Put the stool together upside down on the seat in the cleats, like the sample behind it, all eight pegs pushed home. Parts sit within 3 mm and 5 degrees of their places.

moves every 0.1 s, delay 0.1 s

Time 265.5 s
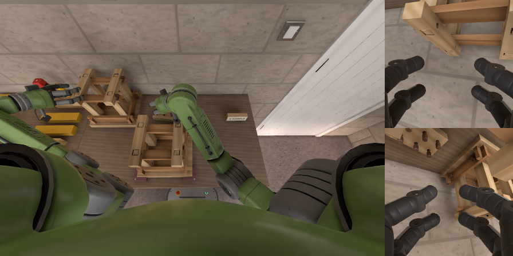C563 R467633350445568548427490432026t519479646i518521646m482520646r482479646e538627263 L371620352538553576408514536055t518536646i518465647m482464646r482536646e410615268 E500563

R527532543515481509500
R521547534512486507500
R514558523508490505500
R510563515505493503500
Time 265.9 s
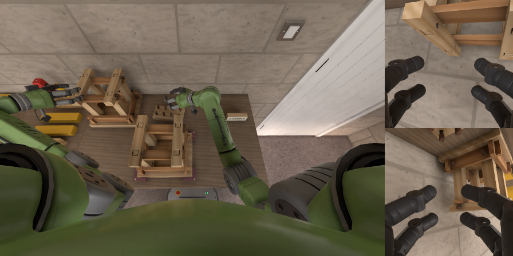C564 R475649364429554544445496416026t519479646i518522646m482521647r482479646e543634265 L371620352538553576408514536055t518536646i518465647m482464646r482536646e409615268 E500563

R507565511504496502500
R506563509503497502500
R504555506
R503541503501499501500
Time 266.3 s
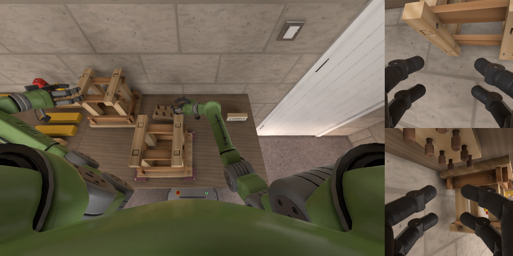C563 R478675369425550543450499414026t519479646i518522646m482521647r482479646e544638268 L371620352538553576408514536055t518536646i518465647m482464646r482536646e409615268 E500563

R501523500500499500500
hold
hold
hold
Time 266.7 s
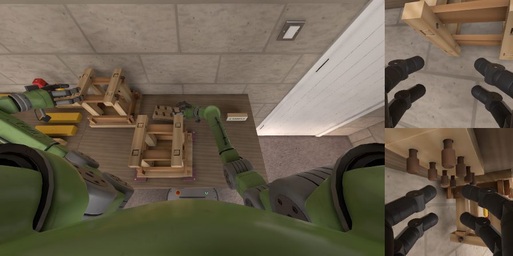C564 R478681369424550542451499413026t519479646i518522646m482521647r482479646e544638269 L371620352538553576408514536055t518536646i518465647m482464646r482536646e409615268 E500563

hold
R501509499
R500518499
R500520498
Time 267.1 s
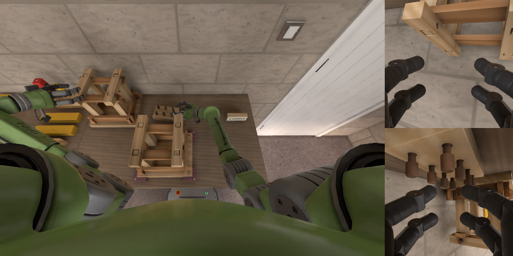C563 R477684369424550542451499413026t519479646i518522646m482521647r482479646e544639269 L371620352538553576408514536055t518536646i518465647m482464646r482536646e409615268 E500563

R501516498
R501509498
hold
R501499499
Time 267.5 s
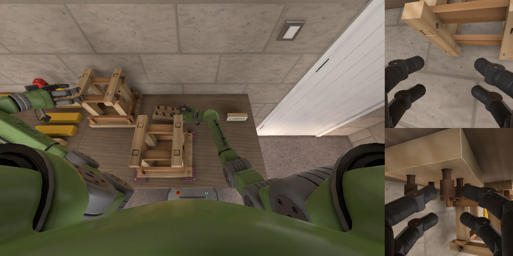C564 R477689369424550542451499413026t519479646i518522646m482521647r482479646e544639270 L371620352538553576408514536055t518536646i518465647m482464646r482536646e409615268 E500563

Rt500502500i500498500m500497500r500503500
Rt500507500i500492500m500495500r500508500
R501499500501500500500t500509500i500490500m500495500r500505500
Rt500504500i500495500m500495500r500505500
Rt500503500i500496500m500495500r500505500
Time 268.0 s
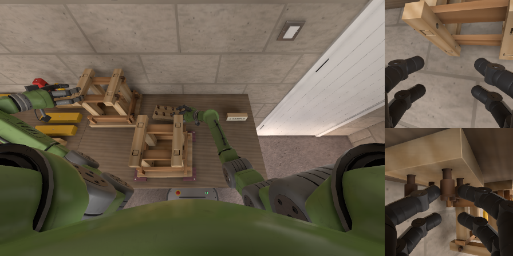C564 R477689369425550543451499413013t519486646i518515647m482517647r482484647e544639270 L371620352538553576408514536055t518536646i518465647m482464646r482536646e409615268 E500563

Rt500502499i500496498m500497499r500503499
Rt500508497i500488495m500491496r500509496
Rt500512495i500481492m500485493r500515493
R501498499t500514494i500481492m500485493r500515493
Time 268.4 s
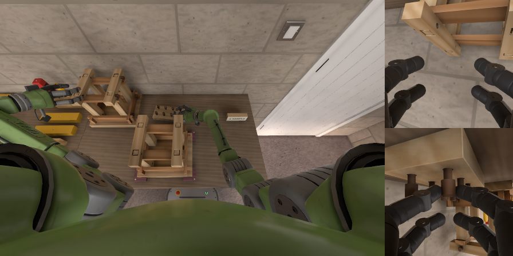C563 R477689369425550543451499413011t519486646i518514646m482509644r482491644e544639270 L371620352538553576408514536055t518536646i518465647m482464646r482536646e409615268 E500563

R501493499t500514494i500481492m500489495r500511495
R501487499i500481492
R501482498t500514494
R501479499
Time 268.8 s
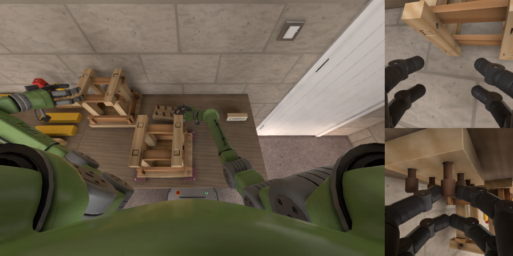C564 R478686369425550543451499413010t519487646i518513646m482506643r482494643e544639269 L371620352538553576408514536055t518536646i518465647m482464646r482536646e409615268 E500563

R500475499t500510496i500487495m500495498r500505498
R500473499t500506497i500491497m500500501r500500501
R501481499t500506498
Ri500491497
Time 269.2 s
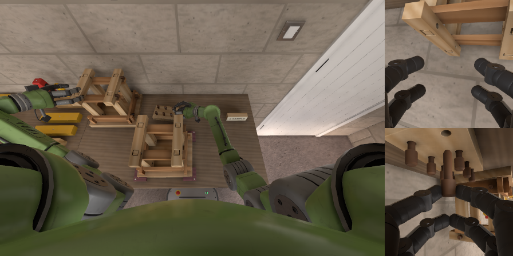C563 R477675369425550543450500413011t519487646i518513646m482507644r482493644e544638268 L371620352538553576408514536055t518536646i518465647m482464646r482536646e409615268 E500563

R501498500m500499499r500501499
hold
R501498499499500500500i500492497m500500499r500500499
R503489498497501501500
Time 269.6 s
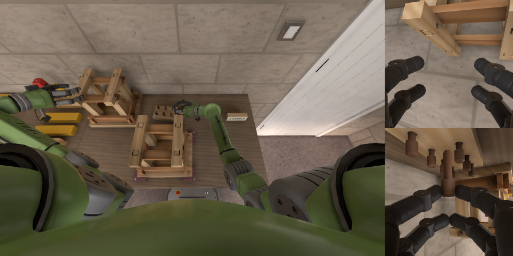C564 R477675369425550542451499413011t519486647i518513646m482507644r482493644e544638268 L371620352538553576408514536055t518536646i518465647m482464646r482536646e409615268 E500563

R507480497493503502500
R512479495486505504500i500491497m500499500r500501500
R517483494478507505500
R521485494474508506500t500509497i500489496m500496499r500504499
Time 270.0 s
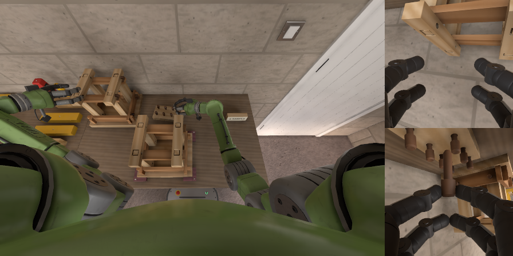C563 R481668368425553539446484417011t519487647i518514647m482508644r482493644e545636269 L371620352538553576408514536055t518536646i518465647m482464646r482536646e410615268 E500563

R522486493473508507500t500510496i500487495m500495498r500505498
R522487493472509506500t500511495i500485494m500493497r500507497
R522487493472509505500i500484494m500493497r500507497
R523486493472510505500t500511495i500483493m500492496r500508496
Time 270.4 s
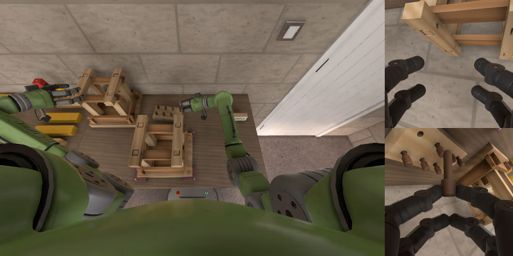C564 R489663365424560526439450438010t519487646i518514647m482506644r482494644e547632273 L371620352538553576408514536055t518536646i518465647m482464646r482536646e409615268 E500563

R523486492472510504500t500511495
R522486493472510503500
R522486493472510502500i500484493m500493497r500507497
R522487492471511501500
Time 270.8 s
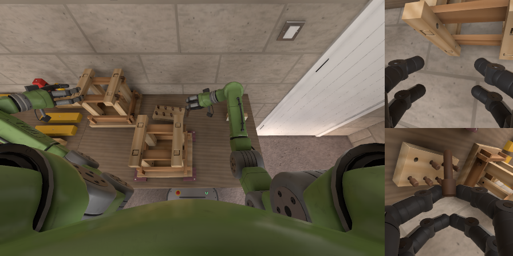C563 R498657362424563513436429472010t519488646i518513646m482506643r482494643e550626278 L371620352538553576408514536055t518536646i518465647m482464646r482536646e409615268 E500563

R522488492472511500500
R521490490472511499500 L501499499
R520493487472511498500
R519496483472512497500
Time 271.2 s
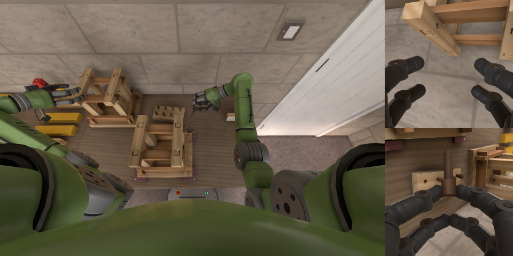C564 R507653358425566499434426513010t519488646i518513646m482506643r482494643e552619282 L371620352538553576408514536055t518536646i518465647m482464646r482536646e409615268 E500563

R518500481473512496500
R516504477473511495500
R515507474473511494500
R515510472473512493500
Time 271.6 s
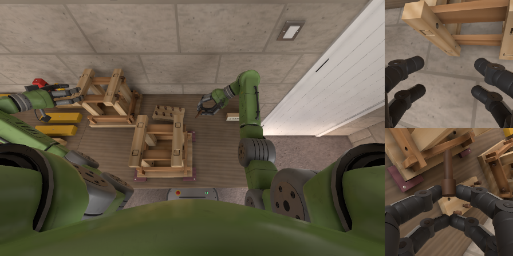C564 R514654349428568485436443551010t519488646i518513646m482506643r482494643e554613281 L371620352538553576408514536055t518536646i518465647m482464646r482536646e409615268 E500563

R515510472474512492500
R515510471474512491500
R514510471474512490500
R512512470475512489500
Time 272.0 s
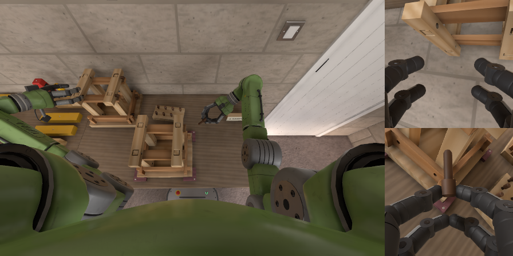C564 R520658337432568472443475578010t519488646i518513646m482506643r482494643e554608278 L371620352538553576408514536055t518536646i518465647m482464646r482536646e409615268 E500563

R510515469476512488500e500497492
R505521465476512487500e498505489
R501526462476511486500t500510496i500485494m500494497r500506497e496509486
R496532458477511485500t500511495i500484493m500493496r500507496e495512483
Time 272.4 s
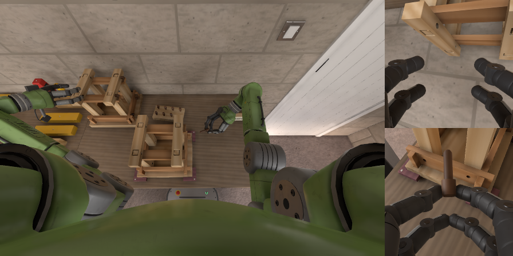C564 R523666323438568459457515589010t519488646i518513646m482506643r482494643e553609273 L371620352538553576408514536055t518536646i518465647m482464646r482536646e409615268 E500563

R493535456477512485500t500510496i500485494m500494497r500506497e494513481
R490538455478512484500t500509497i500487495m500496499r500504499e494513482
R489539455479511484500t500510495i500484493m500493497r500507497e494515483 Le500499501
R488538458481510485500t500512495i500482493m500491496r500509496
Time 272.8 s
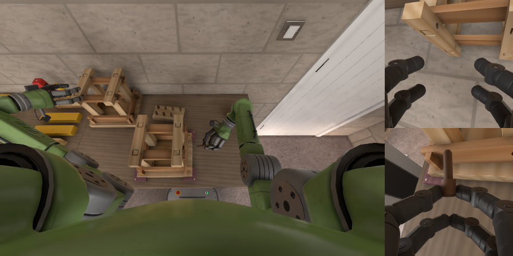C563 R520680305446565447480551584010t519488646i518513646m482507644r482494644e551614265 L371620352538553576408514536055t518536646i518465647m482464646r482536646e409614268 E500563

R487533463483509488500t500511495i500483493m500492496r500508496
R484523473488506491500i500484493
R483514484493504495500m500493497r500507497
R489506493498502498500
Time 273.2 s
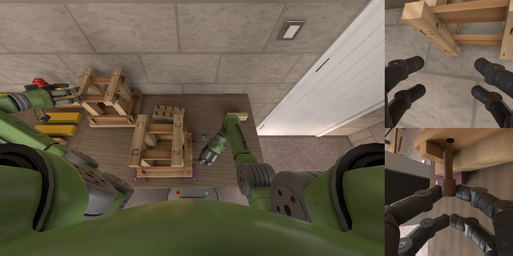C563 R514692291450561439499570571009t519488646i518513646m482506643r482494643e549618261 L371620352538553576408514536055t518536646i518465647m482464646r482536646e409614269 E500563

R496501497t500509496i500487494m500496498r500504498
Rt500505498i500491497m500501500r500499500
R501499499500500500500t500504499i500493498m500502501r500498501
Rt500505498m500501500r500499500
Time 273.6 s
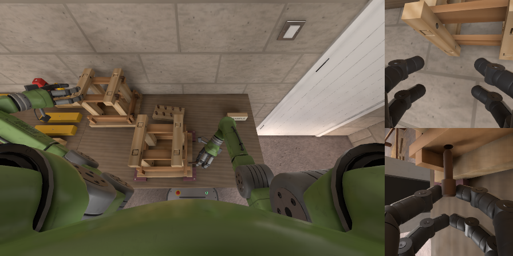C563 R512693290450561439500571571011t519487646i518514647m482508644r482493644e549618261 L371620352538553576408514536055t518536646i518465647m482464646r482536646e409614268 E500563

Rt500506498i500492497m500499500r500501500
Rr500501500
R499501499m500499500
R497502499500500501500
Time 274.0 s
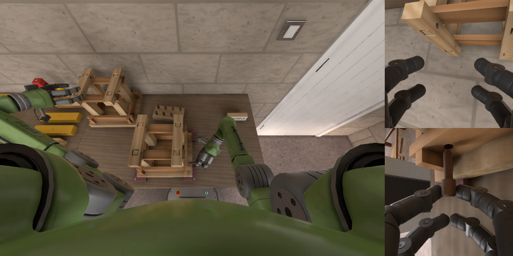C563 R511693290450561439500571571011t519487646i518514647m482508644r482493644e549618261 L371620352538553576408514536055t518536646i518465647m482464646r482536646e409614268 E500563

R497501499
R497500499t500505498m500501500r500499500
R497499499i500493498
R497500499
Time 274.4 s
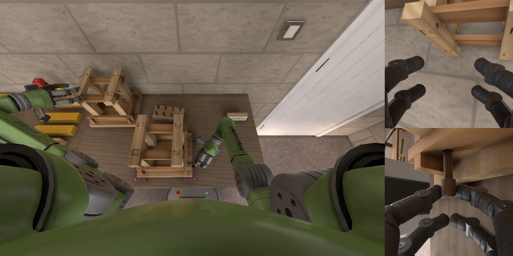C563 R510694290450561439500571570011t519487646i518514647m482508644r482492644e549619261 L371620352538553576408514536055t518536646i518465647m482464646r482536646e409614268 E500563

R497500500
R497500500
R497499499
R496499499
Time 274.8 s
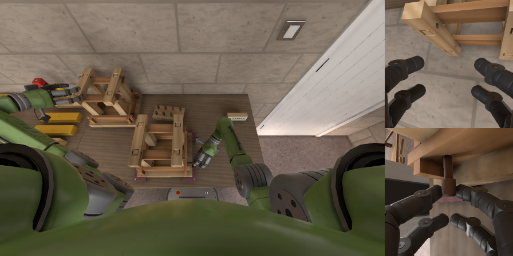C563 R508694290450561439500571570011t519487646i518514647m482509644r482492644e548619261 L371620352538553576408514536055t518536646i518465647m482464646r482536646e409614268 E500563

R495499499i500492497m500499500r500501500
R495500499
R495500499
R495500499
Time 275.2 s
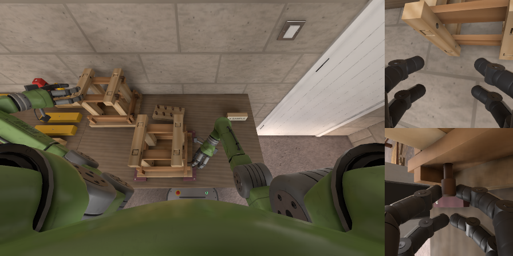C563 R505694290450561439500571570011t519487646i518514647m482508644r482492644e548619262 L371620352538553576408514536055t518536646i518465647m482464646r482536646e409614268 E500563

R495499499
R495499499
R495499499
R495500499
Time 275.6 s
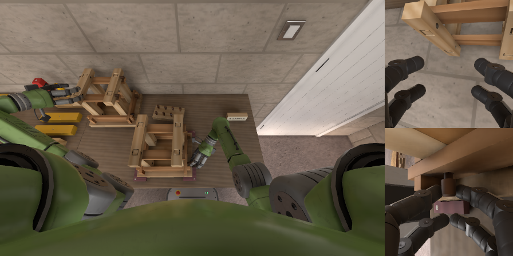C563 R503694290450561439500571570011t519487646i518514647m482508644r482493644e547619262 L371620352538553576408514536055t518536646i518465647m482464646r482536646e409614268 E500563

R495500499
R495500499
hold
hold
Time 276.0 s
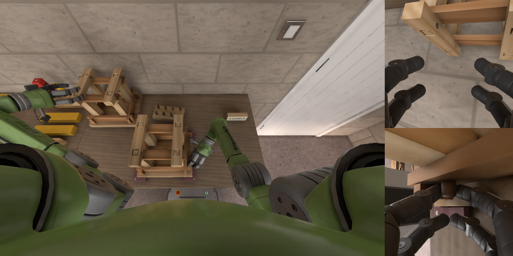C563 R501694290450561439500571570010t519487646i518514647m482508644r482493644e547619262 L371620352538553576408514536055t518536646i518465647m482464646r482536646e409614268 E500563

hold
Rt500502499i500497499
Rt500501500i500500501
Rt500499500i500501500m500501500r500499500
Rt500498500i500502500m500502500r500498500
Rt500498500i500502499m500503500r500497500
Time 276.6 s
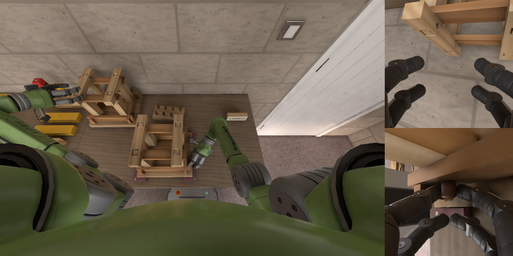C563 R501694290450561439500571570013t519486647i518515647m482509644r482492644e547619262 L371620352538553576408514536055t518536646i518465647m482464646r482536646e409614268 E500563

Rt500497499i500503499m500504500r500496500
Rt500494500i500505500m500508501r500491501
Rm500509502r500491502
Rr500492502
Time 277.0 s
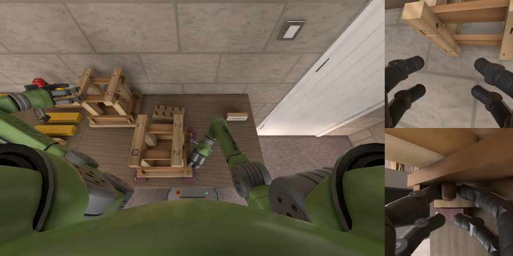C563 R501694290450561439500571570022t519481646i518519647m482516645r482484645e547619262 L371620352538553576408514536055t518536646i518465647m482464646r482536646e409614268 E500563

Rt500497501m500505501
R503496502t500496501
R507489508
R517484514501499500500i500501499m500501500r500498500
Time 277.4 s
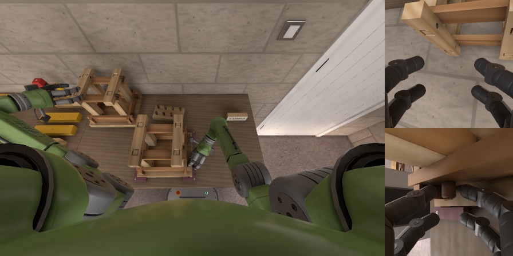C563 R502692292450561439500571571026t519478647i518520647m482520646r482480646e547618263 L371620352538553576408514536055t518536646i518465647m482464646r482536646e409614268 E500563

R530483515503497501500t500500499i500501500
R535480517507491501500t500501500
R531475518513483502500t500501500
R525471520517477502500e500487504
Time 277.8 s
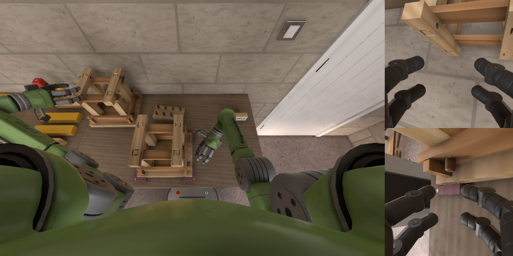C563 R514684299456566440490563577027t519478647i518521647m482521646r482478646e548613266 L371620352538553576408514536055t518536646i518465647m482464646r482536646e409614268 E500563

R521472519518475502500
R518476517519475502500
R514482515519475503500
R510489512519475503500
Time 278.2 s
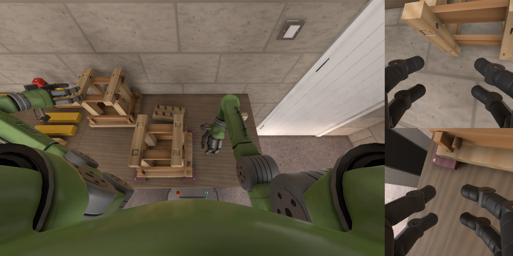C563 R522674307474581448459540582027t519479647i518521647m482521646r482478646e548609265 L371619352538553576408514536055t518536646i518465647m482464646r482536646e409614268 E500563

R506496509518476502500
R501503507518476502500
R497508506519476503500
R493510509519476503500
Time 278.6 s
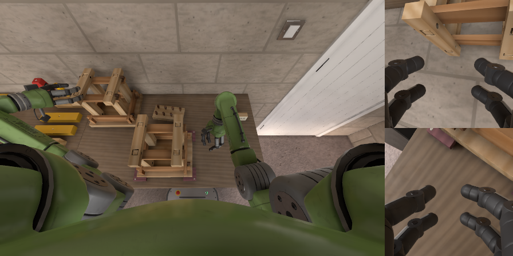C563 R523675312486592464430516570027t519479647i518521647m482521646r482478646e548617258 L371619352538553576408514536055t518536646i518465647m482464646r482536646e409614268 E500563

R488509514519476503500e499519490 Le500499500
R484506521519476503500
R481503527519476503500
R478500534519476503500
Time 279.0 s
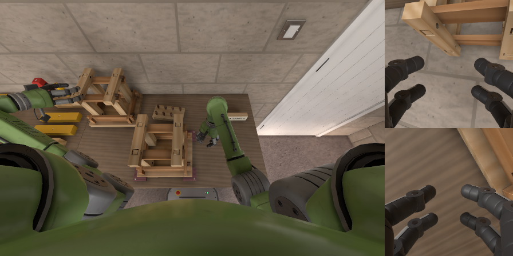C563 R517678321491599486410498543027t519479647i518521647m482521646r482478646e547624257 L371619352538553576408514536055t518536646i518465647m482464646r482536646e409614269 E500563

R475499539520476503500
R474498541520476504500
R473497543520476504500
R473497544519476503500
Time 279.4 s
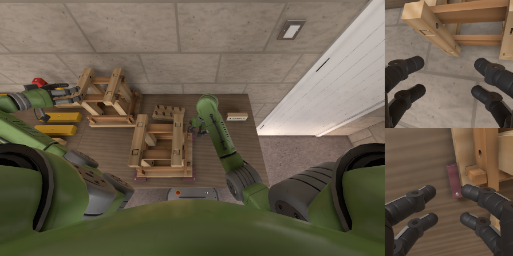C563 R506678339487599510401486507027t519479647i518521647m482521646r482478646e543630262 L371619352538553576408514536055t518536646i518465647m482464646r482536646e409614268 E500563

R473497544519476503500
R473497544520476504500
R474497544520477504500
R474497544520477504500
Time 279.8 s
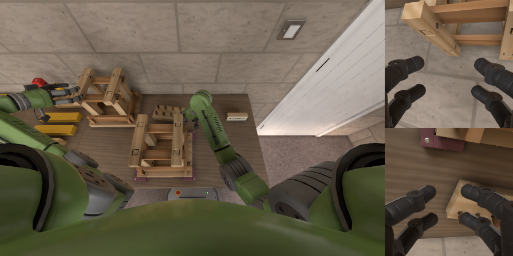C563 R494677358476592530406486469027t519479647i518521647m482521646r482478646e539632270 L371619352538553576408514536055t518536646i518465647m482464646r482536646e410614268 E500563

R474497544520476504500
R475499542519477503500
R478500538517480503500
R483505530514484503500
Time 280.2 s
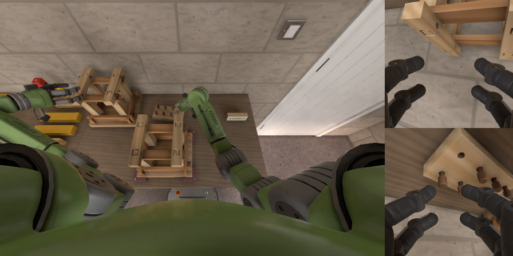C564 R482676376461582542422495438027t519479647i518521647m482521646r482478646e536631279 L371619352538553576408514536055t518536646i518465647m482464646r482536646e410614268 E500563

R489512521510489503500
R494513511506494502500
R499507504
hold
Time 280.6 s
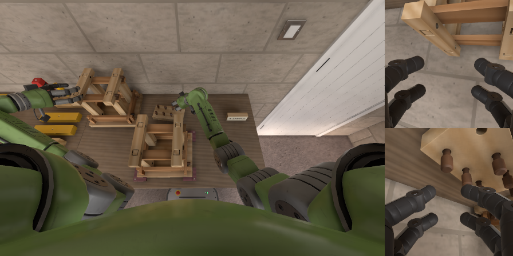C564 R479680383454577545429500429027t519479647i518521647m482521646r482478646e536631282 L371619351538553576408514536055t518536646i518465647m482464646r482536646e410614268 E500563

R501499499500500500500
hold
hold
R501509499
